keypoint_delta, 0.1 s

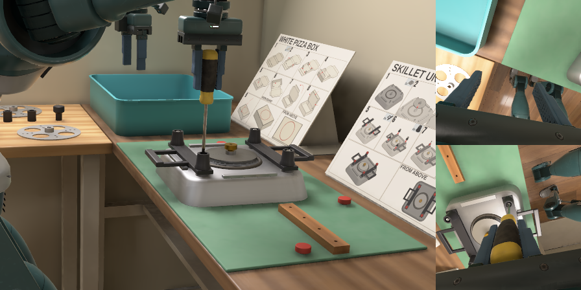R -8 204 1235, 0 100 0, -95 0 -31, 29. L -194 231 1637, 2 100 0, 49 -1 -87, 80. Base. Camera 1241, 1 25 97, 100 -6 0

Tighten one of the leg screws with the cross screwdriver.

R499503501473500479527500518 L500500500 B500500500
